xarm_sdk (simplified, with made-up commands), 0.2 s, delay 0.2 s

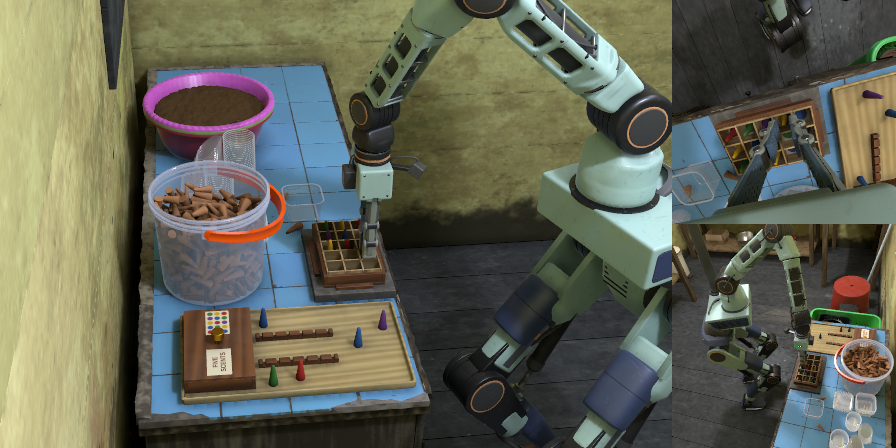R 337 -279 73, 0 0 -100, 37 93 0, 20. Base. Camera 1174 1014 1109, -43 -72 -54, -87 49 3
arm.set_servo_cartesian([337.2, -279.2, 72.6, -180.0, -0.3, 158.5])
arm.set_gripper_position(125)
base.move(0.0, 0.0, 0.0)

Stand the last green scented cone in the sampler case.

arm.set_servo_cartesian([365.6, -260.0, 87.3, -180.0, -0.2, 158.5])
base.move(-0.1, 0.1, 0.0)
